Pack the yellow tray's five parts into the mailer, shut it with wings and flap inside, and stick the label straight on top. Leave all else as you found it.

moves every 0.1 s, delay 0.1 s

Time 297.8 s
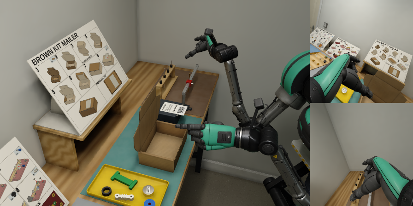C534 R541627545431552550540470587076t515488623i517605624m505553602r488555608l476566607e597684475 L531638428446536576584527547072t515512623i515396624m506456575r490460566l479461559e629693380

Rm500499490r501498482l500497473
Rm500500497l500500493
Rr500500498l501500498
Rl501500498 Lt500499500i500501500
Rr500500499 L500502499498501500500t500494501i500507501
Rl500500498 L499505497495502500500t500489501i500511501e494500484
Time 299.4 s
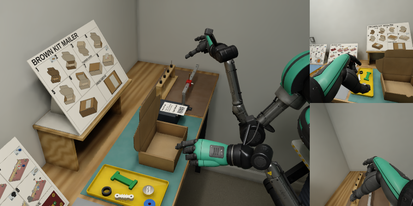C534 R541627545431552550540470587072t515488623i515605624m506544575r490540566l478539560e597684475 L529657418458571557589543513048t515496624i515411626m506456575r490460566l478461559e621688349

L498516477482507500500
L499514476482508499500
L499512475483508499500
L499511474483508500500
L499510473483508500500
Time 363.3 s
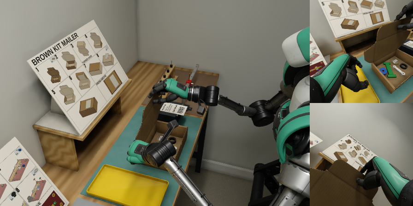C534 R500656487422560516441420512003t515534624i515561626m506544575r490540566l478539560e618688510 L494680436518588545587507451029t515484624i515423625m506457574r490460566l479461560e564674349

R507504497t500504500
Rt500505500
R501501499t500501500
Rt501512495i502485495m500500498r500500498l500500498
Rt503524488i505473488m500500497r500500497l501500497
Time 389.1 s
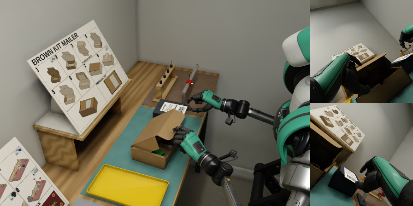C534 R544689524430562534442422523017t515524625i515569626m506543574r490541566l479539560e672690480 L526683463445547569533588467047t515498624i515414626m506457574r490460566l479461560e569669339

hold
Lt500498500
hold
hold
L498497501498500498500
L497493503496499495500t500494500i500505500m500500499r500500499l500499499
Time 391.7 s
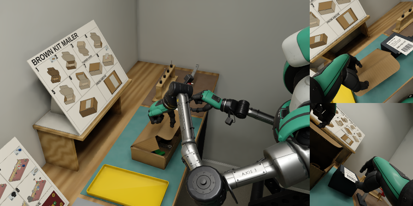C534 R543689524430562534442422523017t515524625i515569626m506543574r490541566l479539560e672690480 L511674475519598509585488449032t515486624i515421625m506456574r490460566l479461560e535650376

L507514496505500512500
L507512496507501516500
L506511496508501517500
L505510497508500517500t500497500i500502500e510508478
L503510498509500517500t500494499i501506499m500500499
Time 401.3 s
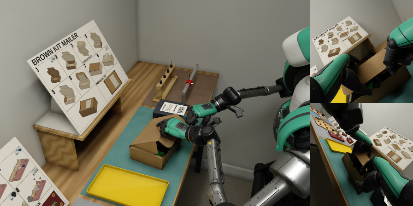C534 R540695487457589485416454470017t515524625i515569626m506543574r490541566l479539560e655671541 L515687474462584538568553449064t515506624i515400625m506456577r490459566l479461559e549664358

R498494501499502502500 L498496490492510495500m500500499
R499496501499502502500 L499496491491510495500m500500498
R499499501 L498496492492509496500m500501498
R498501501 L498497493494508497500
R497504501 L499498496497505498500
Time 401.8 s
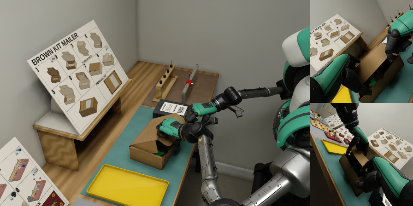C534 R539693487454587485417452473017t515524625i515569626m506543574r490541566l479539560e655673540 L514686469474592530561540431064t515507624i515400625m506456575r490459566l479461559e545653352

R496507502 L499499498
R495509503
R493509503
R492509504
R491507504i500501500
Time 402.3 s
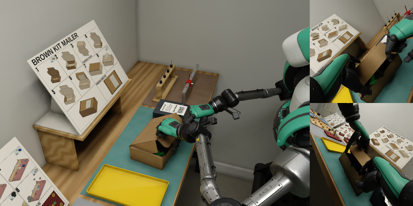C534 R536696488454587485417451473017t515524625i515568625m506543574r490541566l479539560e654674539 L514686468476593529559538429064t515507624i515400625m506457575r490459566l479461559e544651351

R491506504
R491504504 L501500500
R493504503 L501501500
R495501502 L501502499
R498501501i499502500 L501502499
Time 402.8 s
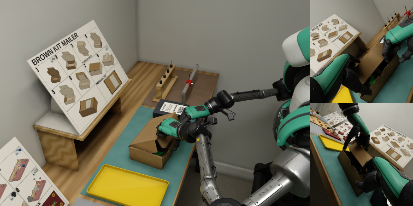C534 R533699490454587485417451473017t515524625i516568625m506543575r490541566l479539560e651674539 L514686468476593529559538429064t515507624i515399625m506457575r490459566l479461559e544651351

hold
L501501500
Ri499503500 Li501503501
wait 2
R499500500500502502500 Li501504501
R499501500499504505500 Li501505502
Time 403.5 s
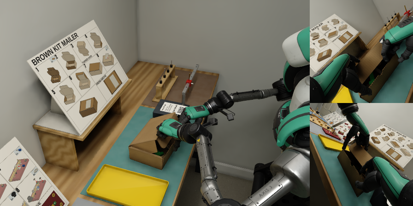C534 R532699490454587485417451473017t515524625i515568625m506543575r490541566l479539560e651674539 L514687468476593529559538429065t515506624i515398625m506457575r490459566l479461559e545652350

R499502499498507508500
R499503499498510510500i499504501 L500500500499500499500
R499503499498511511500 Li501506502
R498504499498511511500 L501501500
R498505500498510511500
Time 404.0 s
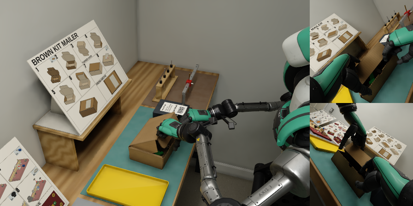C534 R532700490441580489422440484017t515524625i515569626m506543575r490541566l479539560e658684526 L514687468477593529560537429064t515506624i515398625m506457575r490459566l479461559e544651351

R498505500498509509500 L502502500i500506502
R498504500499507507500 L502503499
R498504500499505505500 L502503499
R498503500 L502503499i501507502
R498503500i498504500 L502503499
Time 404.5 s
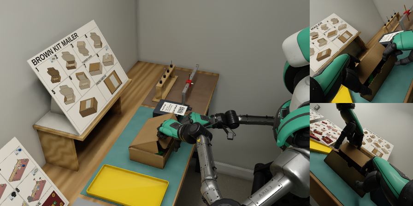C534 R530702490429570496430428496017t515524625i515569626m506543575r490541566l479539560e664691506 L515687468477593529560537429064t515506624i515398625m506457575r490459566l479461559e545652351

R499502500 L502503499
R499501500 Li501508502
hold
Ri499503500 L501502500
Li501509502
Li501510502
hold
R499501501i500504501 L502502499
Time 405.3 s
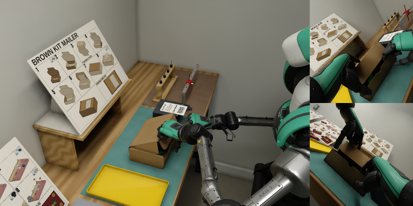C534 R530703490428569497431428497017t515524625i514569625m506543575r490541566l479539560e664691504 L515688468476593529560537429064t515506624i515398625m506457575r490459566l479461559e545652350

L502503499i501510502
R499502500 L503504499i501511503
R499502500 L503505499
Ri499503500 L504506499i502513503
L504508498
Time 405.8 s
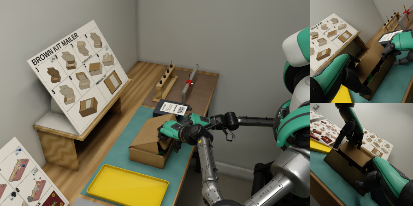C534 R530703490428569497431428497018t515524625i515570626m506543575r490541566l479539560e664691504 L515689468476593529560538429065t515506624i514396624m506457575r490459566l479461559e545652350

Ri500502500 L504509498i502514503
R499501500 L504509498i502514503
L504509498
Ri499502500 L504511498i502517504
L504512498i503518504
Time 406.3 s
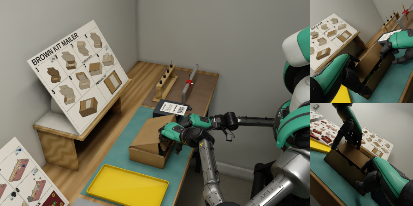C534 R530704490428569497431428497018t515524625i515570625m506543575r490541566l479539560e664691505 L516690467475592530559539429066t515506624i514396624m506457575r490459566l479461559e546653349

L504513498i503520505
L504512498i503522505
L503511498i503523505
Li503525505
Ri499506502 Li503525505
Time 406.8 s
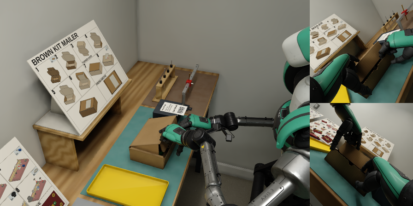C534 R529705490429570496430429497016t515524625i515566624m506543575r490541566l479539560e663691505 L517692467475592531559540430066t515506624i515394623m506457575r490459566l479461559e547654349

Ri499508502 Li503526505
Li503527505
Ri499510501 Li503528505
R500497500500500499500i499511501 L502509499i502528505
R500497501501499496500i498512502 L502507499i502529505
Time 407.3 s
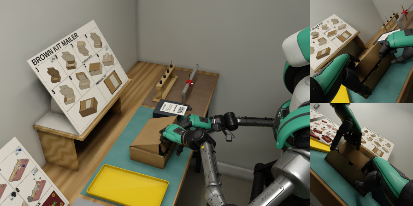C534 R529705490429570496430429497015t515524625i516564625m506543575r490541566l479539560e663691505 L517692467475592531559540430065t515506624i515396624m506457575r490459566l479461559e547654349

R499496501501499491500i498514502 L501505500
R499495502501499488500i498515502 L501503500i502527503
R499494502501499486500i498516501 L501503500i502521502
R500494501501498486500i497516501 L502503500i502517501
R500494501501498486500i497515501 Li502513501
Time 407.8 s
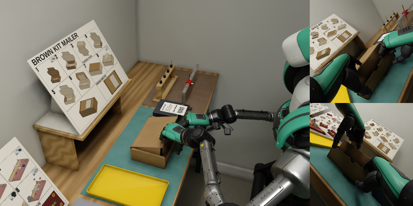C534 R530705491444583496417444494016t515524625i516567625m506543575r490541566l479539560e659690513 L517691467475592530559539430059t515506624i515409628m506457575r490459566l479461559e547654349

R499494501501499488500 L503505500498501499500i502511501
R499495500501499492500 L503507500i502509501
R499496500501499495500 L504508499i502506501
L504509499i503505501
Ri499510500 L504509499i503505501
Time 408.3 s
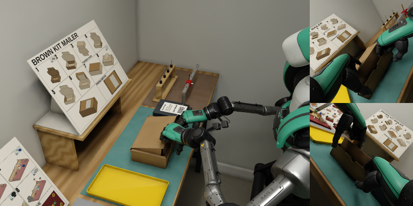C534 R530704491459591497409458492018t515524625i514571626m506543575r490541566l479539560e651689519 L517691467475592530559539429060t515507624i514407627m506457575r490459566l479461559e547654349

R500497499 L503510500i503505501
Ri500510500 L503510500i503505501
Ri500509500 L503510500e498498502
R499496498 Li504506502
Ri500508500
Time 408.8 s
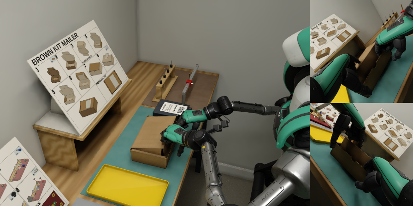C534 R530704491459591497409459492018t515524625i514571625m506543575r490541566l479539560e651688520 L518692467474592530559540430063t515507624i514401625m506457575r490459566l479461559e547654349

hold
L501508501
Ri501507501
Li505509502
Ri501506501 L501507501
R499497497 L501506501
R499498497500499500500 L501504501
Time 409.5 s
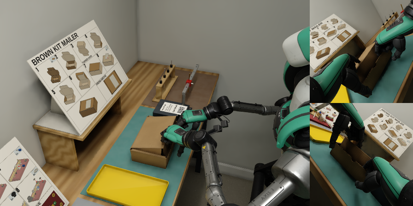C534 R530704491459591497409459492018t515524625i515570626m506543575r490541566l479539560e651689519 L518693467474592530559540430064t515506624i514399625m506457575r490459566l479461559e547654349

R500499497500499498500 L501503501i505509503
R499499498500500497500i500507500 L501502501
R499499498500500495500 L502502501i504508502
R498498498500499493500 L502502501i503507502
R499499499501499491500i500504500 Li502503501
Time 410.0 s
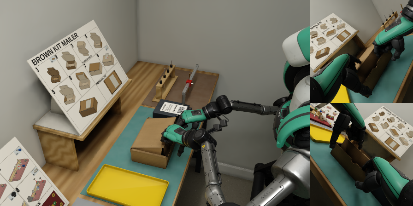C534 R530704491462592497408462492018t515524625i515571626m506543575r490541566l479539560e648689520 L518692467475592530559539429062t515506624i517403626m506457575r490459566l479461559e547654349

R499499500501500492500i500503500 L500501500i502502500
R500499500501500494500i500502500 L500502499i501501500
R500499499500500496500i500501500 Li501499500
R499498499 L500503500i500498499
R499496500i500499500 Li499497499
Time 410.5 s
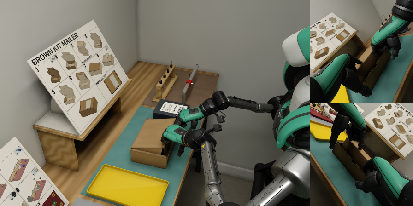C534 R530703491473596498404473491019t515524625i515573626m506543575r490541566l479539560e642688521 L518693467476593529559538429061t515506624i519405627m506457575r490459566l479461559e547654349

R500495500500500499500
R500496500i500499500 L500502499i498497498
R500497499i500498500 Li498497498
Ri500497500 Li497496497
Ri500496499 Li498495497
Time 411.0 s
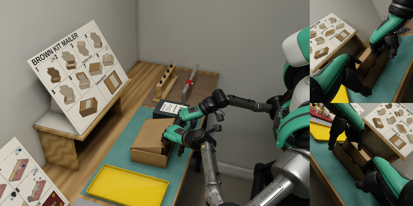C534 R530702491475597498404475491019t515524625i515573626m506543575r490541566l479539560e641688521 L519693467476593529559538429062t515506624i517403626m506457575r490459566l479461559e547654349

Li498494497
Ri500496499 Li499493496
R501499501500500501500i500495499 Li499493496
R501499501500500503500 Li500495497
R502500500500500505500 L500500500i501502501
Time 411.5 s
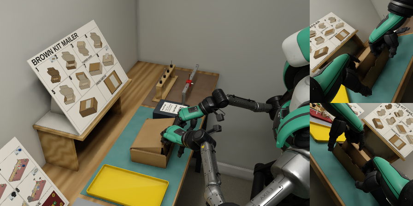C534 R530701491474597498404474491019t515524625i515572626m506543575r490541566l479539560e641688521 L518694467476593529559537428065t515507624i514396623m506457575r490459566l479461559e547654349

R502500500499500509500i500495499 Li501505503
R503500501498500513500i500495499
R503498501498500514500i500496499 L501500500i500504502
R504496500499500512500i500497499 L501501500
R505492500499500510500i500499499 L501503500i500504501
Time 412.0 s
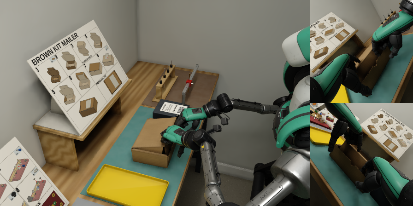C534 R530701491458591496410458492016t515524625i515567625m506543575r490541566l479539560e650688520 L518694467476593529559537428065t515506624i515397625m506457575r490459566l479461559e547654349

R508491502499500507500 L500504500
R511488507500500505500i500503501 L501506499i501504501
R514485512500500504500i500504501 L502509499i501505502
R513484518500500503500 L503510499
R510484523 L503511499i500506502
